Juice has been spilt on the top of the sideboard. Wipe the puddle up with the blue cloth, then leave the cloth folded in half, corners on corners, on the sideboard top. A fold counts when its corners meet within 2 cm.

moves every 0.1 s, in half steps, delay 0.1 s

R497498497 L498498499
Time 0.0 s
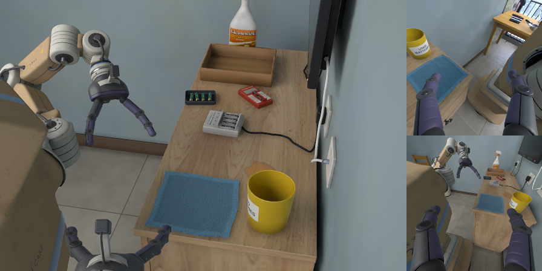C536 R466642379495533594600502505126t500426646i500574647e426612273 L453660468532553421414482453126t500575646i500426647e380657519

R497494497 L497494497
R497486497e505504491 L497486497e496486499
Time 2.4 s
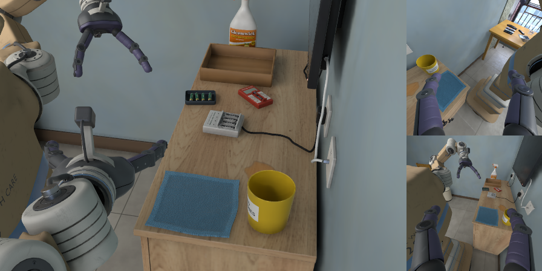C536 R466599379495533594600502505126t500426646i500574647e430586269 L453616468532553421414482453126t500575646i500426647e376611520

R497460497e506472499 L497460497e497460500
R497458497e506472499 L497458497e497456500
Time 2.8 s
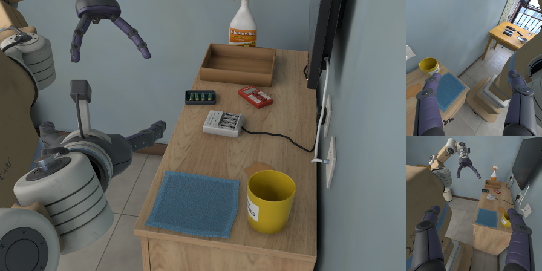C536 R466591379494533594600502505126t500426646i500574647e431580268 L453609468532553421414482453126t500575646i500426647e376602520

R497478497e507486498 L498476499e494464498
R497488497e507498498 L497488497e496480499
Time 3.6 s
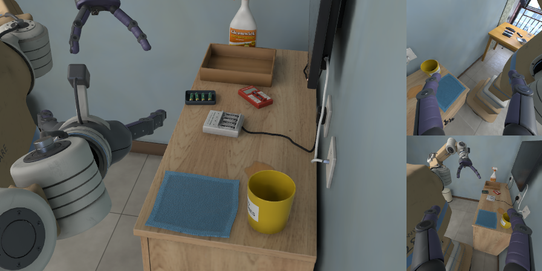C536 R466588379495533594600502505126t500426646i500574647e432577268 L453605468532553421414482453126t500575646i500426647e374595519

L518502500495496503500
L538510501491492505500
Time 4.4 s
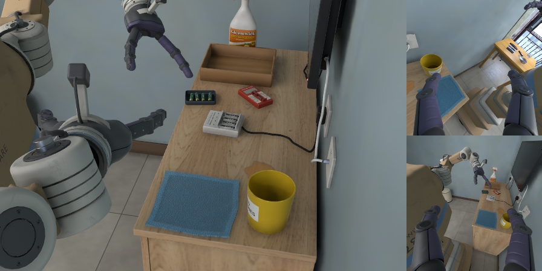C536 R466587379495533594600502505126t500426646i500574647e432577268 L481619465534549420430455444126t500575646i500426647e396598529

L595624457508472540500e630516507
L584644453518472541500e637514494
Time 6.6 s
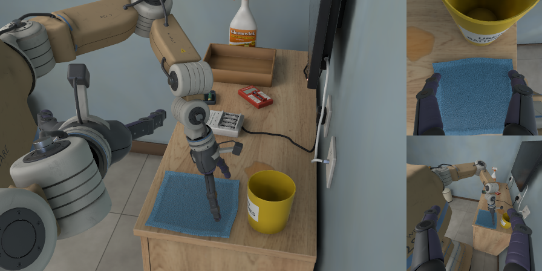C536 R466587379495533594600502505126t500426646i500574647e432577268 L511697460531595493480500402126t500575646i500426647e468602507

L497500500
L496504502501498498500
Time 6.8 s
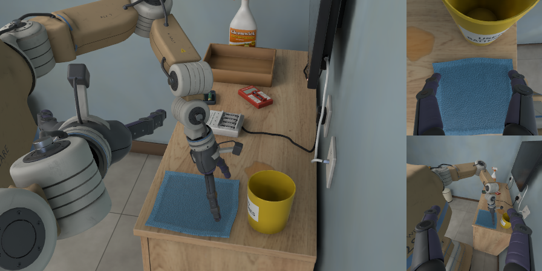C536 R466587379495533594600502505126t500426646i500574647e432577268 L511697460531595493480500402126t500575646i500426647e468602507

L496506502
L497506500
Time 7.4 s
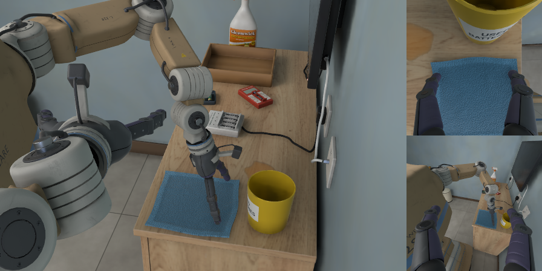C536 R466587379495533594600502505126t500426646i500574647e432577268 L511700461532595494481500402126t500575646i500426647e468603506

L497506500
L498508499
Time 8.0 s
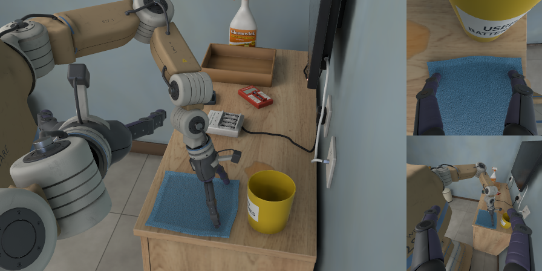C536 R466587379495533594600502505126t500426646i500574647e432577268 L511703461532595494481500402126t500575646i500426647e468605506

L498506499
L498506499
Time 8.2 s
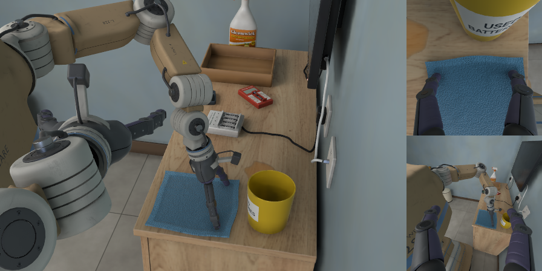C536 R466587379495533594600502505126t500426646i500574647e432577268 L511704461532595494481500402126t500575646i500426646e468606506

L497496500
hold
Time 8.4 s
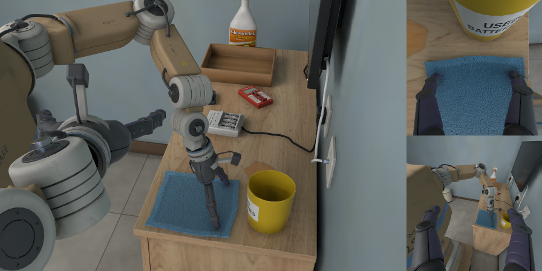C536 R466587379495533594600502505126t500426646i500574647e432577268 L511704461532595494481500402126t500575646i500425646e468606506

hold
L498498499
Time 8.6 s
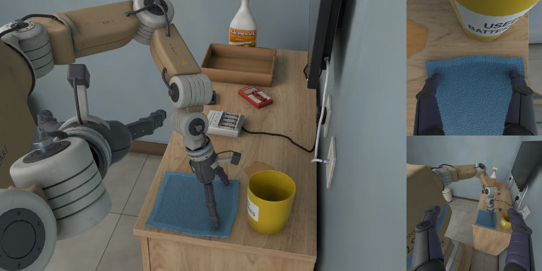C536 R467587379495533594600502505126t500426646i500574647e432577268 L511704461532595494481500402126t500575646i500426646e468606506

hold
hold
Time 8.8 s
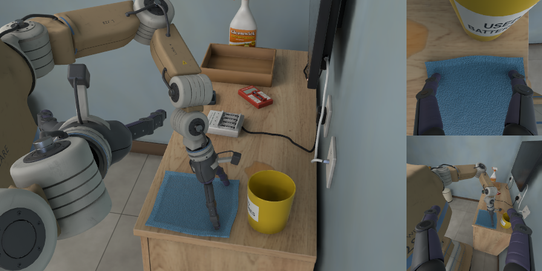C536 R466587379494533594600502505126t500426646i500574647e432577268 L511704461532595494481500402126t500575646i500426646e468606506

L498500499500498500500i500501500
L500502500
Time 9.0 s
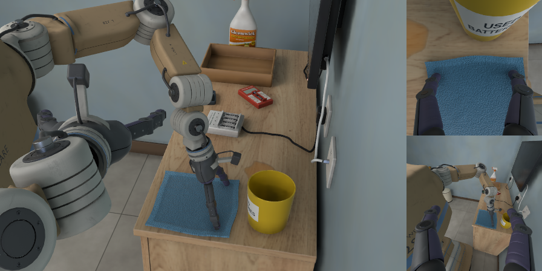C536 R466587379495533594600502505126t500426646i500574647e432577268 L511704461532595494481500402126t500575646i500426646e468606506

L501502506500494500500i500502501
L503502515500490500500
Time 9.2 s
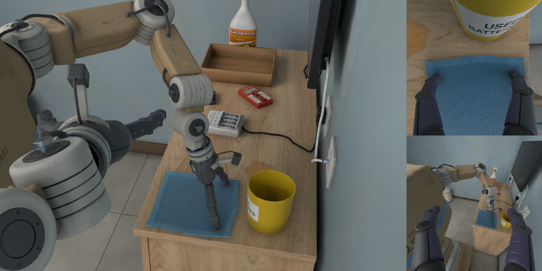C536 R466587379495533594600502505126t500426646i500574647e432577268 L511705461532595494482500402126t500575646i500426646e469606506

L505502528500484500500t500499501
L508502538500478500500t500498501
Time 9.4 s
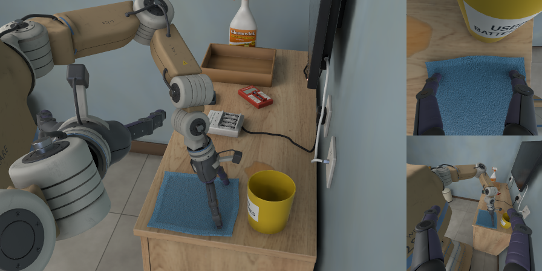C536 R466587379495533594600502505126t500426646i500574647e432577268 L511704463532595496486500401126t500576646i500427647e468606506

L508502540501478498500
L508502540500478497500t500497501
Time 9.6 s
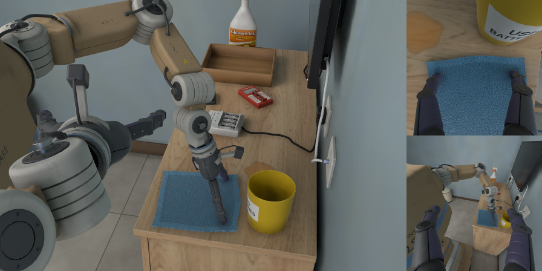C536 R466587379495533594600502505126t500426646i500574647e432577268 L513704467533594499494501400126t500576646i500427647e468606507

L508502540498476499500i500499500
L508502540498476499500t500497501
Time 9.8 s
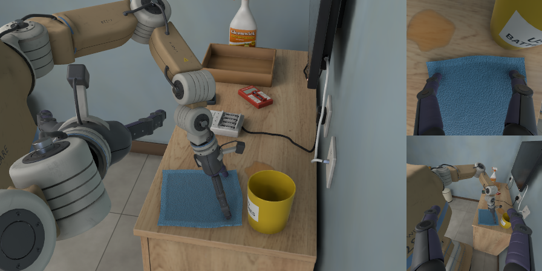C536 R466587379495533594600502505126t500426646i500574647e432577268 L514704471534594501502501400126t500576646i500427647e467606508

L508502540500476500500
L507502542501476498500
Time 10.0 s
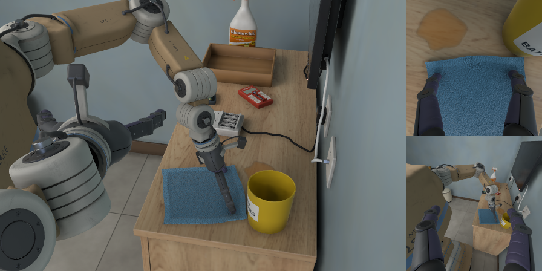C536 R466587379495533594600502505126t500426646i500574647e432577268 L515704475534594504511500401126t500575646i500426647e466606509

L505502541500476497500
L508502540500478497500
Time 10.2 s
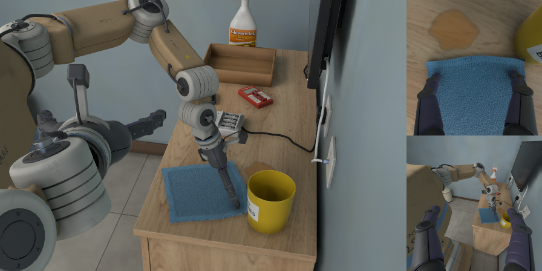C536 R466587379495533594600502505126t500426646i500574647e432577268 L516704479534594507519501402126t500575646i500426647e465606509

L515502538501480498500
L520502535500484500500t500498501
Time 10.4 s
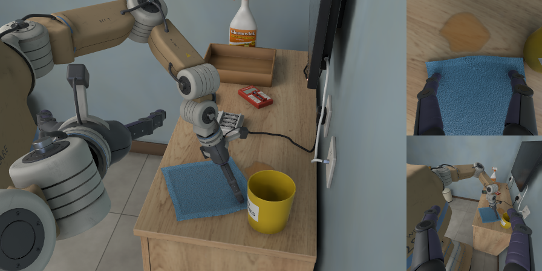C536 R466587379495533594600502505126t500426646i500574647e432577268 L518704483534593510527501404126t500575646i500426647e464607510

L530500530500490497500
L538500524500494497500
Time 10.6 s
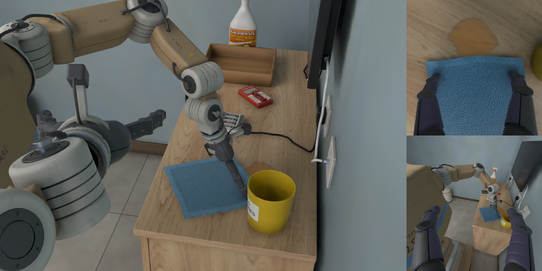C536 R466587379495533594600502505126t500426646i500574647e432577268 L520704487534593512532501405126t500575646i500426647e465607510

L543502520i500501500
L543502517501500498500t500498500
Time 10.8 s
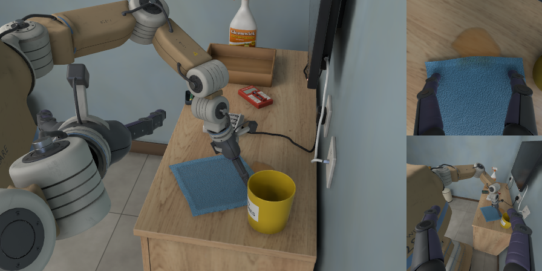C536 R466587379495533594600502505126t500426646i500574647e432577268 L525704489534593512534500406126t500574646i500425646e465607509

L544500516503500497500
L543500517
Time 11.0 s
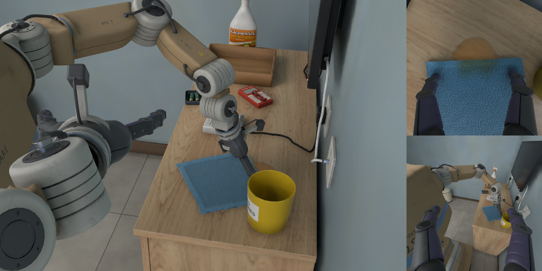C536 R466587379495533594600502505126t500426646i500574647e432577268 L530705491535593513533501406126t500574646i500425646e467607507

L543500517500500497500i500502500
L541500516501500496500t500499501
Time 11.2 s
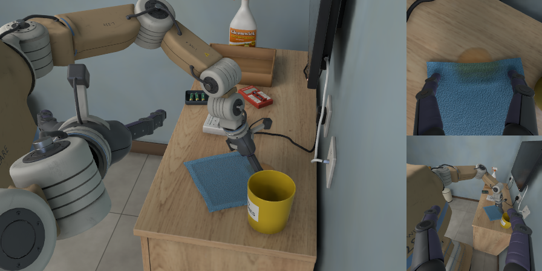C536 R466587379495533594600502505126t500426646i500574647e432577268 L534705493535593513534500406126t500573646i500425646e469608505

L543500515i500502501
L543500515t500500501i500502501
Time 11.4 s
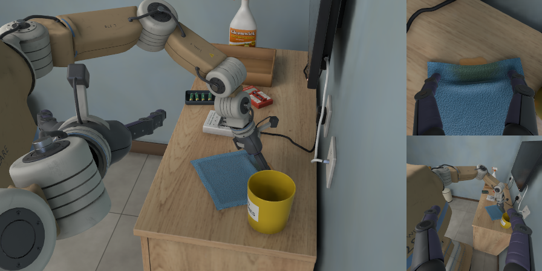C536 R466587379495533594600502505126t500426646i500574647e432577268 L539705494537592513534500406126t500573646i500426646e471609503

L537500515501500498500
L529500511i500502501
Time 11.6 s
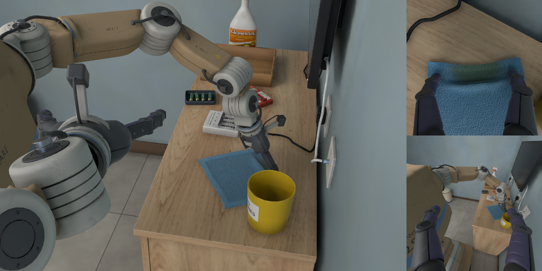C536 R466587379495533594600502505126t500426646i500574647e432577268 L544704496537592513534500406126t500574646i500426646e473609500

L524500509503500497500
L518500507t500500499
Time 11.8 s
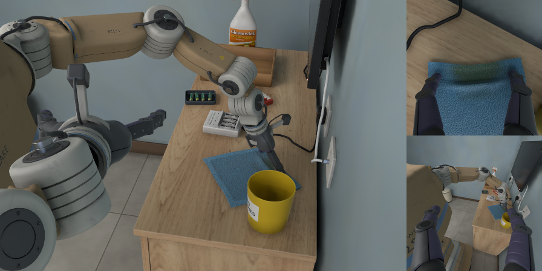C536 R466587379495533594600502505126t500426646i500574647e432577268 L547704497537592514534500406126t500574647i500426646e474610497

L509500505
hold
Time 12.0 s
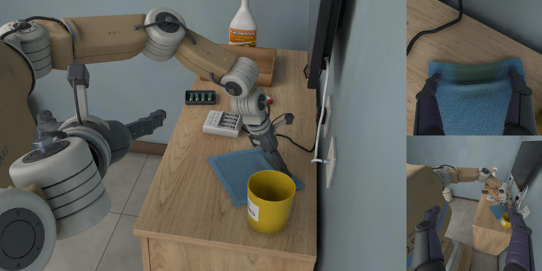C536 R466587379495533594600502505126t500426646i500574647e432577268 L549704498538591514534501406126t500574646i500427647e475611496

hold
hold
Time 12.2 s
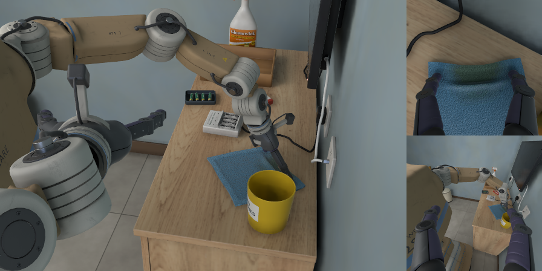C536 R466587379495533594600502505126t500426646i500574647e432577268 L549704498538591514534501406126t500575645i500427647e476611495

L496482499i500500501
L488464495499500502500t500499501
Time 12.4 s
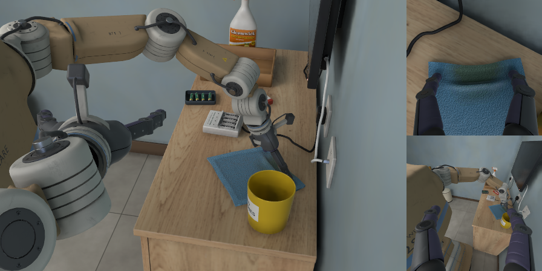C536 R466587379495533594600502505126t500426646i500574647e432577268 L549704498538591515534501406126t500575645i500427647e476611495

L459456484497502503500t500500501
L428460474497500503500i500500499e470458545
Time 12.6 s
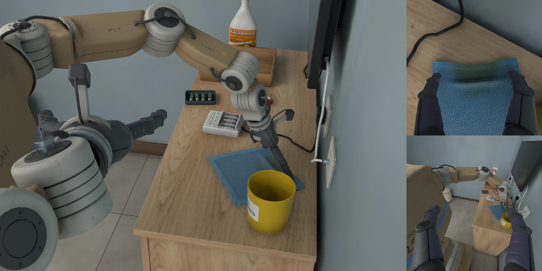C536 R467587379494533594600502505126t500426646i500574647e432577268 L547700497537592514534501406126t500574646i500426647e475609497

L410474467499500504500i500500499e466470544
L403490463498500506500
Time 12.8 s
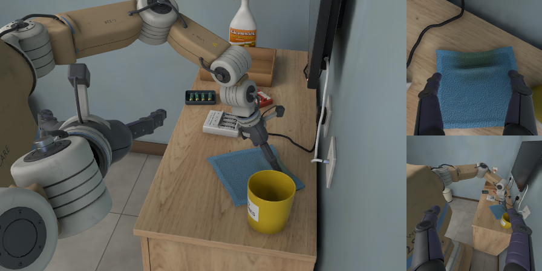C536 R466587379494533594600502505126t500426646i500574647e432577268 L539697494537592513534500406126t500575646i500427647e471604503

L406502463498500506500
L412508466498500506500
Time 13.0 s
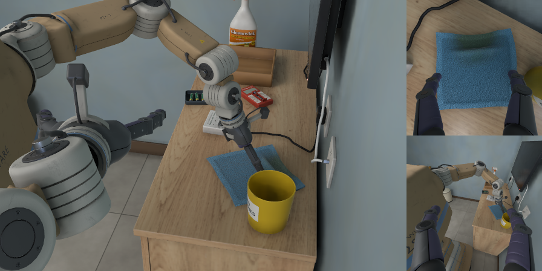C536 R466587379494533594600502505126t500426646i500574647e432577268 L528696491535593513534500406126t500575646i500427647e467603508

L431522474
L456534484499500504500
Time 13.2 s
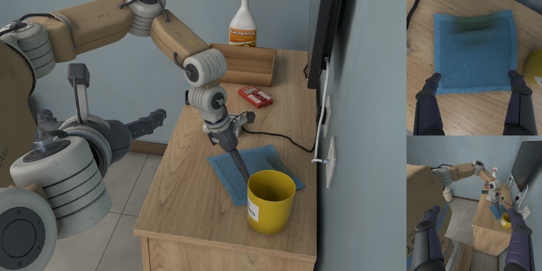C536 R466587379494533594600502505126t500426646i500574647e432577268 L520698487534593512534500406126t500575646i500426646e464603511

L478534492
L490526497
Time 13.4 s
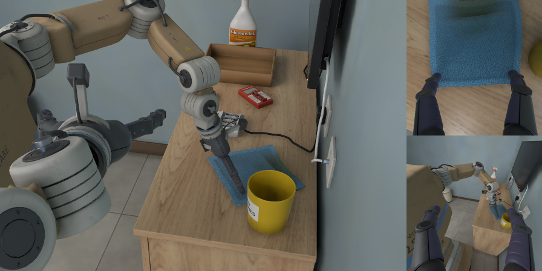C536 R466587379494533594600502505126t500426646i500574647e432577268 L516702486532594512534501406126t500575646i500426646e463605511

L488512498
L476502501499502502500
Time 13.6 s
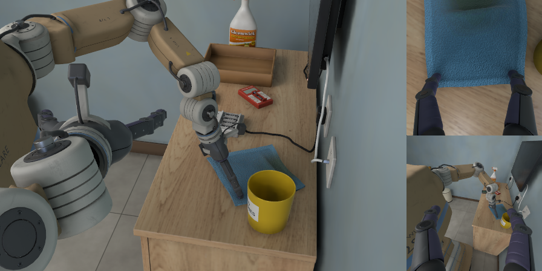C536 R467587379494533594600502505126t500426646i500574647e432577268 L516705486532594512534500406126t500575646i500426646e463606511

L462502505500506503500
L451502506500510503500t500499500
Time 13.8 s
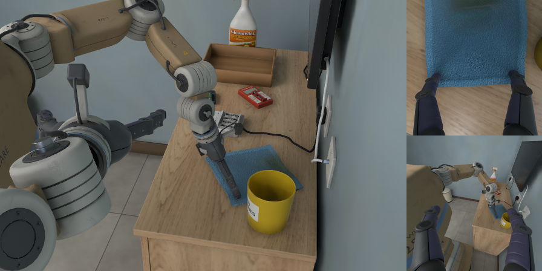C536 R466587379495533594600502505126t500426646i500574647e432577268 L513704486532594511533500405126t500575646i500426646e462606512

L445502509500514503500
L443502512499516504500
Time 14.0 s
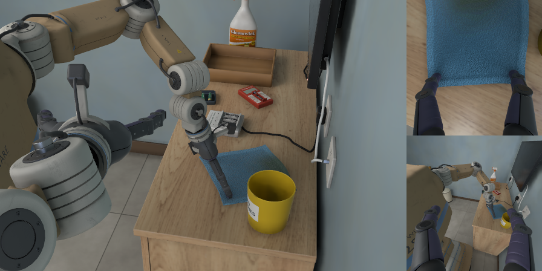C536 R466587379494533594600502505126t500426646i500574647e432577268 L508705487532594510529500404126t500576646i500426646e459606515

L443502512499516504500t500498500
L446502512500518503500i500499501
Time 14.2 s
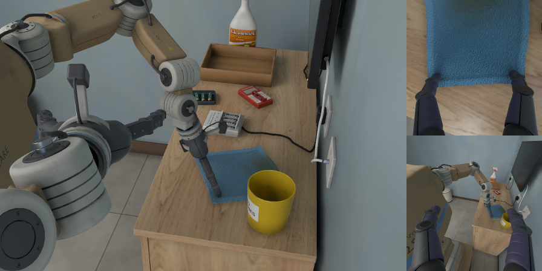C536 R466587379494533594600502505126t500426646i500574647e432577268 L503704488532595508523500403126t500575646i500426646e454606518

L443502515500520503500
L445502516499522502500t500498501
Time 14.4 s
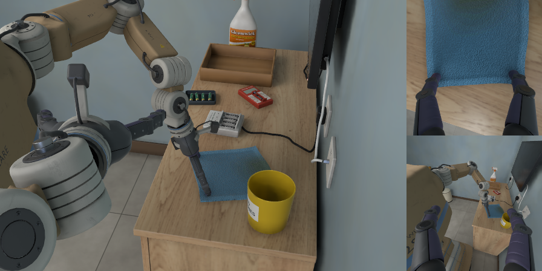C536 R466587379494533594600502505126t500426646i500574647e432577268 L497705489532595506516501401126t500575645i500425647e449606521

L445502516499524502500i500501500
L446504518500524503500
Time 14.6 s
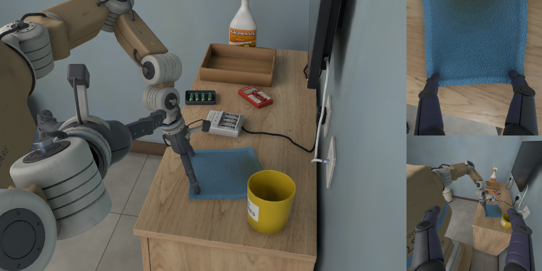C536 R466587379494533594600502505126t500426646i500574647e432577268 L492704491532595503508500400126t500574646i500425647e443607525

L452504517502522501500
L459502515500520500500t500499501i500501500
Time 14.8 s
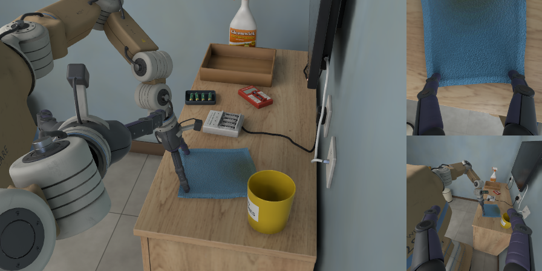C536 R466587379494533594600502505126t500426646i500574647e432577268 L487704493532595501500501400126t500575646i500426647e436607527

L466502513499516502500
L474500510500512503500
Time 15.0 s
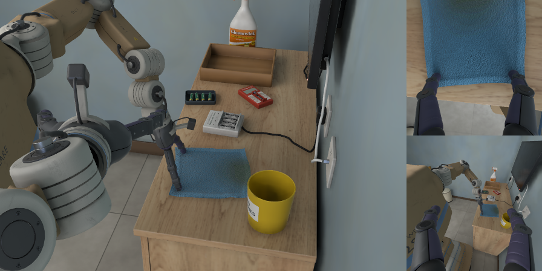C536 R466587379494533594600502505126t500426646i500574647e432577268 L484704494532595498493500400126t500575646i500426647e431607529

L482488506502508501500t500498501
L490472502
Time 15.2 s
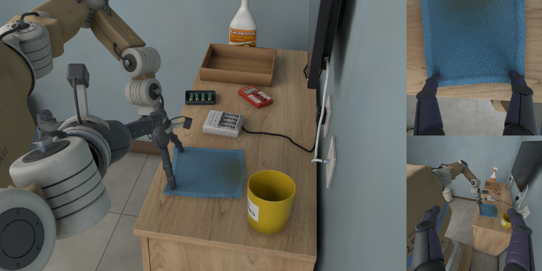C536 R466587379494533594600502505126t500426646i500574647e432577268 L481704495531595497490500401126t500575646i500426647e427606529

L497454497
L498448499t500501500
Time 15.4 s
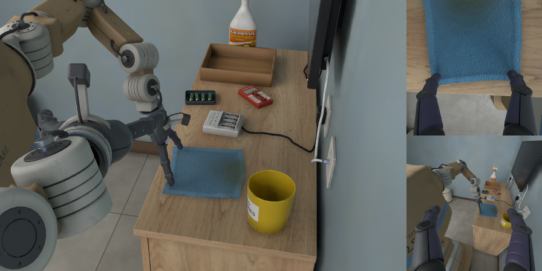C536 R466587379494533594600502505126t500426646i500574647e432577268 L481701495531595497489500401126t500573647i500426647e424606530

L498466499t500501499
L498486499
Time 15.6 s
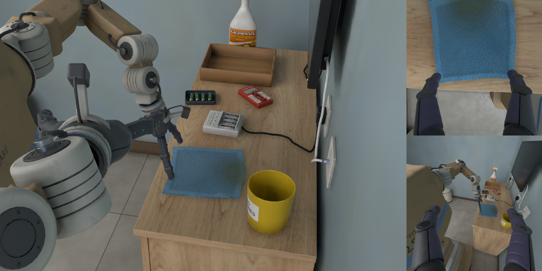C536 R466587379494533594600502505126t500426646i500574647e432577268 L481696495531595497489500401126t500574647i500426647e422606530

hold
hold
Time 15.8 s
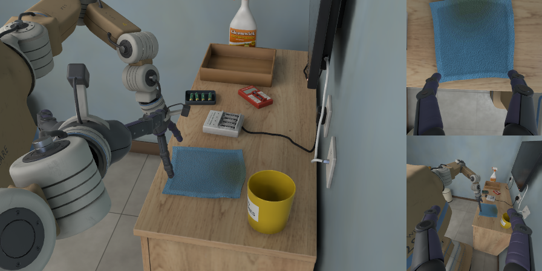C536 R466587379495533594600502505126t500426646i500574647e432577268 L481695495531595497489500401126t500574646i500426647e422606530

L508496491500496500500t500495500i500506500
L520494483500494500500t500487500i500512500
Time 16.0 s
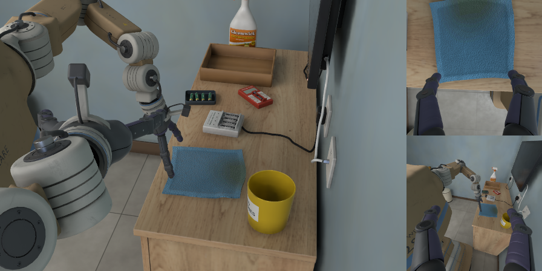C536 R466587379495533594600502505126t500426646i500574647e432577268 L481695495531595497489500401126t500574646i500426647e422606530

L532492474501492498500i500511500
L540492468500490497500t500490500i500511500
